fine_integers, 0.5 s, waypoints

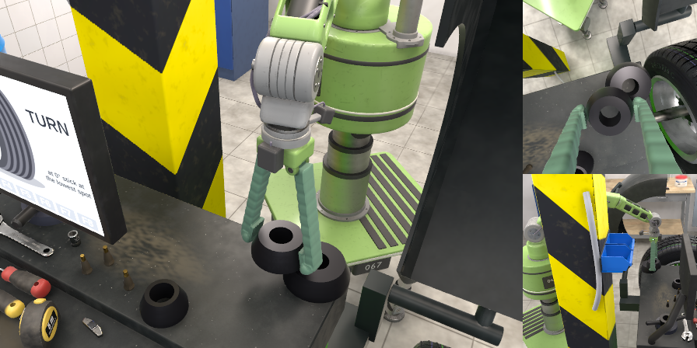R 482 605 1033, 1 0 -100, -60 80 0, 99. Camera 670 1126 1606, -22 -76 -61, -96 28 1
48229,60455,103261,-9922,29731,30,9874

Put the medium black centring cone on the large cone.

42023,62298,103655,-10909,29473,78,8967
